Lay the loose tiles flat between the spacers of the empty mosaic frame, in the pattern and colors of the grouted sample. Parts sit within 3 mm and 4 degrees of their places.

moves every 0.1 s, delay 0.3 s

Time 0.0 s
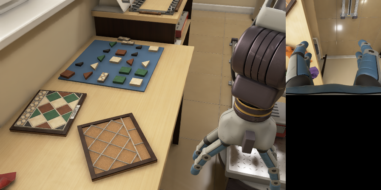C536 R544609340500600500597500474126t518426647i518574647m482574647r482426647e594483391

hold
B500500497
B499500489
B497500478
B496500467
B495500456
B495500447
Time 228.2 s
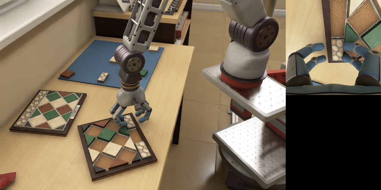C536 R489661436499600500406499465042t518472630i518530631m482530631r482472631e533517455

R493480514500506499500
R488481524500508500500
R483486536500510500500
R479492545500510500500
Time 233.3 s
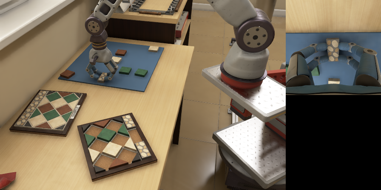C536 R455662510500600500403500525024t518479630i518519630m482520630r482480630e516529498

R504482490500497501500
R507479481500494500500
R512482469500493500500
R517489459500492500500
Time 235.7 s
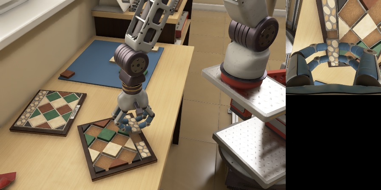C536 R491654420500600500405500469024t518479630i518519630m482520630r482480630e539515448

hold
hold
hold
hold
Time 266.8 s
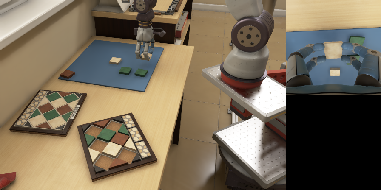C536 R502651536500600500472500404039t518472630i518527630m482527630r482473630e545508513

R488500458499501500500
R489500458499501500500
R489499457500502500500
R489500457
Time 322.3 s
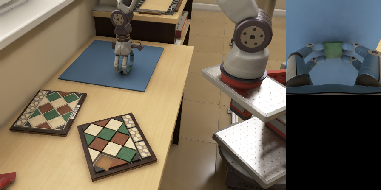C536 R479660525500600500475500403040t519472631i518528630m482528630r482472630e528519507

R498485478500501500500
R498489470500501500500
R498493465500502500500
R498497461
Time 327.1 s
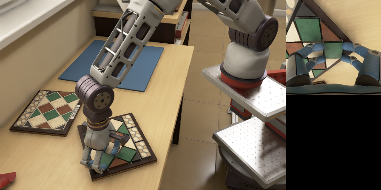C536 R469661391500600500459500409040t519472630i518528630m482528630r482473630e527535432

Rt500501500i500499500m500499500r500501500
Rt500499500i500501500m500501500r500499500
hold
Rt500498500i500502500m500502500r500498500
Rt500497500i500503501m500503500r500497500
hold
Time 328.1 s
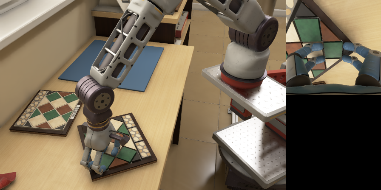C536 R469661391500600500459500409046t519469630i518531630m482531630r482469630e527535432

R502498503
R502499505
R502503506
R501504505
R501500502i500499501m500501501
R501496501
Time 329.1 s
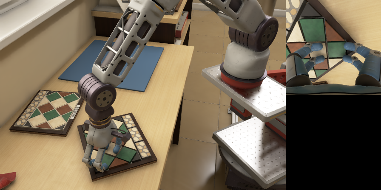C536 R470661393500600500459500409048t519468630i518532631m482532631r482469631e527534433

hold
R500499500
hold
hold
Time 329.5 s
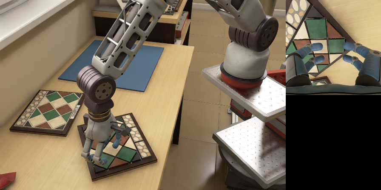C536 R470655393499600500459500409047t519468630i518532631m482532631r482468630e529531435

R500494500t500496506i500504505m500504505r500496506
R500487500t500492510i500508509m500507509r500493509
R501483500t500492512i500510513m500509513r500494511
R501484500t500492510i500506509r500494509
R502483501t500491506i500510506m500510506r500489507
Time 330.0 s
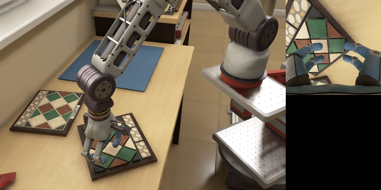C536 R470654393500600500459500409049t519467632i518533632m482533632r482467632e530530435

R503484501t500489503i500511503m500511503r500487504
R504484502t500489501i500512502m500512502r500487502
R504484502t500488500i500512500m500511500r500488500
R505484502t500488500i500511500m500511500r500489500
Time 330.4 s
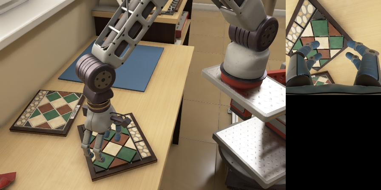C536 R470647394499600500459500409073t519456646i518544645m482545645r482456645e532526437

R506485502t500490500i500511500m500511500r500489500
R508485503t500488500i500511500m500512500r500489500
R509486503i500511500m500511500r500489500
R510487503
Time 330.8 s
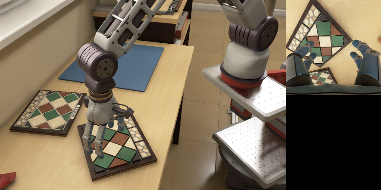C536 R472640394499600500459500409103t519440647i518560647m482559647r482440646e536522439

R510488504t499497500i500503500
R512489505
R513490505t500498500
R514491505
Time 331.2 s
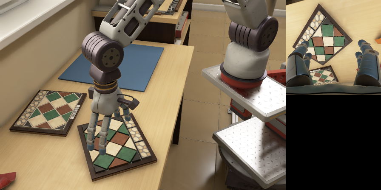C536 R476634396499600500459500409126t519428647i518574647m482574647r482426646e540517441

R514492505
R514494506
R514495506
R515496506
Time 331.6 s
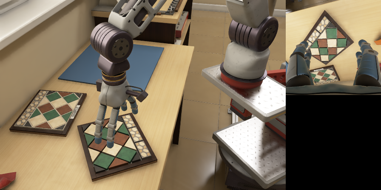C536 R482629398499600500459500409126t519426647i518574647m482574647r482426646e545512444

R516497506
R516498506
R515498506
R513499505
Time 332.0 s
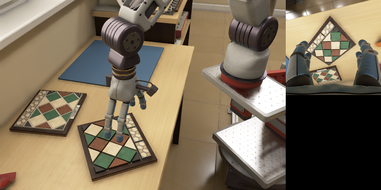C536 R487627400499600500459500409126t519426647i518574647m482574647r482426646e550509447

R510499504
R505500502
hold
hold
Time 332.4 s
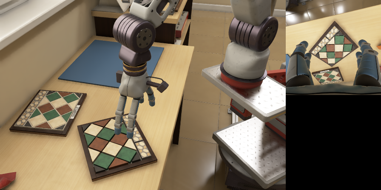C536 R494626403499600500459500409126t519426647i518574647m482574647r482426646e554505449

hold
hold
hold
hold
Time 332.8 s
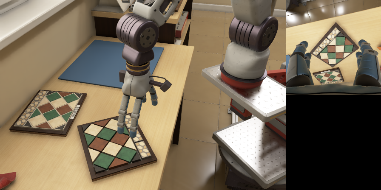C536 R496626403500600500459500409126t519426647i518574647m482574647r482426646e555505449

hold
hold
hold
hold
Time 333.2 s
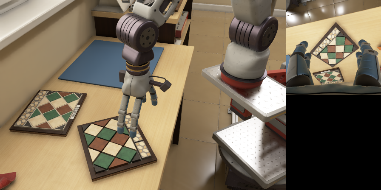C536 R496626403500600500459500409126t519426647i518574647m482574647r482426646e555505449

hold
hold
hold
hold
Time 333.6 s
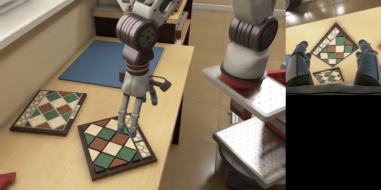C536 R496626403500600500459500409126t519426647i518574647m482574647r482426646e555505449

done
